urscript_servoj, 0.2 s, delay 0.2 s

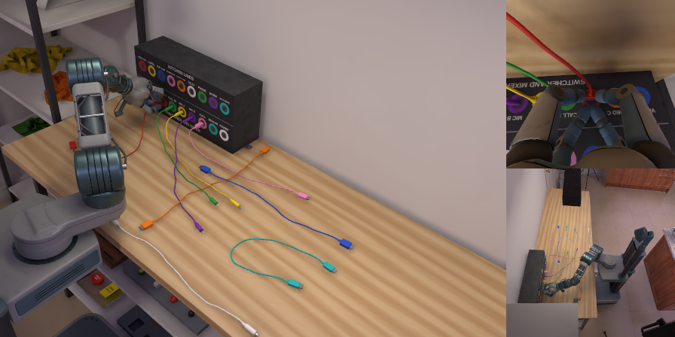R joints 16 -73 48 79 42 15 -10, 711 307 79, 77 0 -63, 48 66 58, 14, tips 0 -24 157, 24 0 156, 0 10 151, -10 0 152. Torso joints 575. Base. Camera -324 -940 1026, 63 48 -62, 64 -77 5
servoj([0.2776, -1.2717, 0.8350, 1.3780, 0.7376, 0.2605, -0.1702])
rq_move(232)
set_thumb([0.000, -0.024, 0.157])
set_index([0.024, 0.000, 0.156])
set_middle([0.000, 0.010, 0.151])
set_ring([-0.010, 0.000, 0.152])
set_torso([0.575])
set_base([0.000, 0.000, 0.0000])

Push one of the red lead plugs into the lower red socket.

servoj([0.2696, -1.2541, 0.8417, 1.3635, 0.7320, 0.2627, -0.1798])
rq_move(255)
set_thumb([0.001, -0.010, 0.151])
set_index([-0.001, 0.003, 0.143])
set_middle([0.000, 0.002, 0.147])
set_ring([-0.003, 0.000, 0.147])
set_base([0.000, 0.000, 0.0001])
